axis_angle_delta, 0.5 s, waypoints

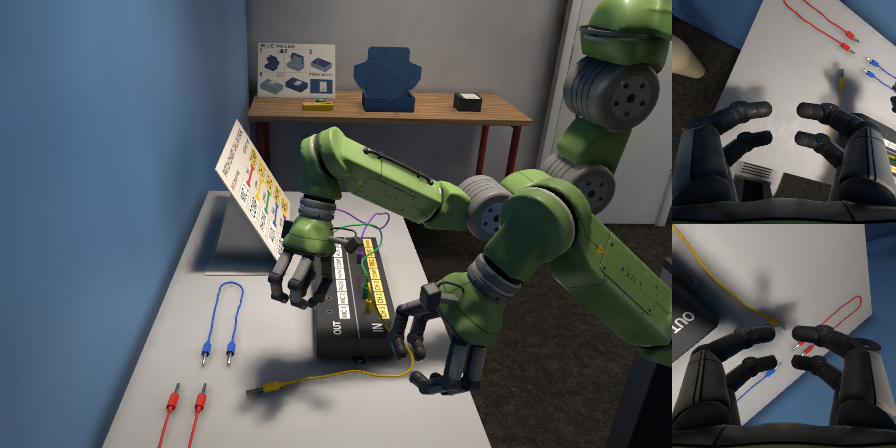R 608 -51 163, 20 34 -92, 49 78 39, 15, tips 18 -16 131, 18 16 130, -18 16 130, -18 -16 130. L 459 167 210, 49 -5 -87, 34 -91 25, 23, tips 18 20 130, 18 -20 130, -18 -20 131, -18 20 131. Base. Camera 605 718 678, -7 -90 -43, -100 6 3

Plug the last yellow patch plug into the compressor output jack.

right position: 0.1 0.2 -4.6; rotation: -0.49 -0.02 0.87 32.3; gripper: 1.6; thumb: 0.0 0.0 0.0; index: 0.0 0.1 0.0; middle: 0.0 0.1 0.0; ring: 0.0 0.0 0.0
left position: 0.0 0.0 0.0; index: 0.0 0.0 0.0; middle: 0.0 0.0 0.0; ring: 0.0 0.0 0.0
